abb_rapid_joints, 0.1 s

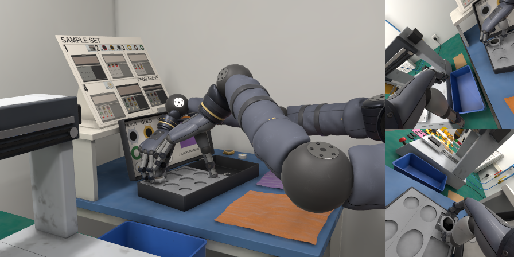R joints 73 50 -58 60 96 -73 -44, 654 -374 60, 0 0 -100, 68 74 0, 38, tips 15 19 124, 24 71 126, 6 73 125, -10 43 56, -22 42 51. L joints 89 5 -70 85 55 -91 58, 572 -88 165, 0 0 -100, -97 26 0, 96, tips 15 12 123, 21 -106 124, 4 -106 125, -13 -107 122, -28 -104 102. Torso joints 597. Base. Camera 584 754 432, -3 -98 -20, -100 3 0
T_ROB_R: MoveAbsJ [73.4,50.3,-58.0,59.8,96.3,-73.2,-44.2], vmax, fine, tool0;
T_ROB_R: g_MoveTo 38.4;
T_ROB_R: Set_thumb [15.4,18.6,124.5];
T_ROB_R: Set_index [23.7,71.4,125.6];
T_ROB_R: Set_middle [6.1,72.6,125.3];
T_ROB_R: Set_ring [-10.0,43.1,55.7];
T_ROB_R: Set_little [-22.1,41.9,50.5];
T_ROB_L: MoveAbsJ [89.0,5.5,-70.3,85.1,54.6,-91.1,58.1], vmax, fine, tool0;
T_ROB_L: g_MoveTo 96.0;
T_ROB_L: Set_thumb [15.1,12.0,123.1];
T_ROB_L: Set_index [21.1,-105.7,124.2];
T_ROB_L: Set_middle [4.0,-106.2,125.3];
T_ROB_L: Set_ring [-12.5,-106.9,121.5];
T_ROB_L: Set_little [-28.1,-104.4,102.2];
Set_torso [597.1];
Set_base [0.0,0.0,0.0];

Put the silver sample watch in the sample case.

T_ROB_R: g_MoveTo 42.2;
T_ROB_R: Set_thumb [15.4,16.6,124.5];
T_ROB_R: Set_index [23.7,74.4,125.6];
T_ROB_R: Set_middle [6.1,75.6,125.3];
T_ROB_R: Set_ring [-10.2,43.4,55.6];
T_ROB_R: Set_little [-21.7,42.0,50.4];
